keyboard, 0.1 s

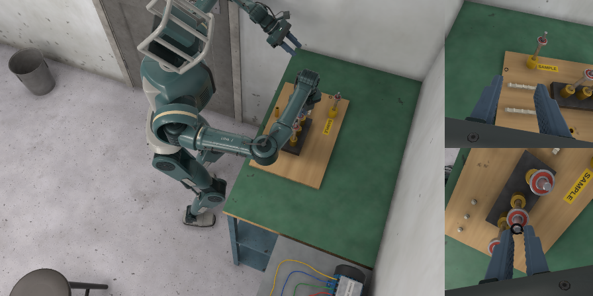R 228 1396 929, 0 100 1, 93 0 38, 14. L 220 1336 1200, 72 59 -37, -47 1 -88, 39. Base. Camera 1601, -5 87 49, 100 6 0

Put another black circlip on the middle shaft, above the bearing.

R> f4 x2
